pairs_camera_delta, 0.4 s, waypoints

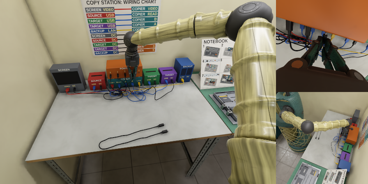R -36 -111 875, -1 72 69, 99 -9 10, 11. Base. Head -18 40. Camera 1412, 0 -77 -64

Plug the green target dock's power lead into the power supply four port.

position x=-1 y=-5 z=+7 rotation rx=+0.2 ry=+0.3 rz=+0.0 grip=-5 | base forward=+0 left=+0 turn_left=+0.0
